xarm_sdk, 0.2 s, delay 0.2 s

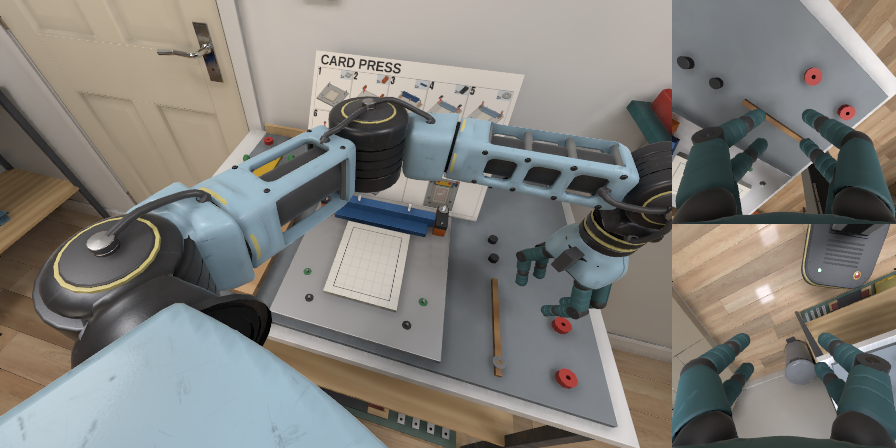R 336 -325 152, 0 0 -100, -13 99 0, 70, tips 19 -43 131, 19 43 131, -19 43 131, -19 -43 131. L 496 -6 106, -1 1 -100, -38 -93 0, 37, tips 19 26 131, 19 -27 131, -19 -27 131, -19 26 131. Base. Head 47 50. Camera 106 54 534, 44 47 -77, 73 -68 0
right.set_servo_cartesian([335.9, -325.4, 152.2, 179.8, -0.2, -172.7])
right.set_gripper_position(534)
right.move_thumb(18.6, -43.0, 131.3)
right.move_index(18.6, 43.3, 131.0)
right.move_middle(-18.6, 43.3, 131.0)
right.move_ring(-18.6, -43.3, 131.0)
left.set_servo_cartesian([496.4, -5.5, 106.4, -179.8, 0.7, -22.3])
left.set_gripper_position(280)
left.move_thumb(18.8, 26.2, 130.9)
left.move_index(18.6, -26.8, 130.7)
left.move_middle(-18.6, -26.6, 130.8)
left.move_ring(-18.6, 26.1, 131.0)
base.move(0.0, 0.0, 0.0)
head.move(46.9, 49.9)

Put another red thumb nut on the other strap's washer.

right.set_servo_cartesian([335.9, -325.3, 152.2, 179.7, -0.2, -172.7])
right.set_gripper_position(532)
right.move_thumb(18.6, -43.2, 131.3)
right.move_index(18.6, 42.9, 130.7)
right.move_middle(-18.6, 42.9, 130.7)
right.move_ring(-18.6, -42.8, 130.7)
left.set_servo_cartesian([502.6, -63.6, 61.2, -180.2, -0.1, -13.6])
left.set_gripper_position(282)
left.move_index(18.6, -27.1, 130.7)
left.move_middle(-18.6, -26.7, 130.8)
left.move_ring(-18.6, 26.3, 130.9)
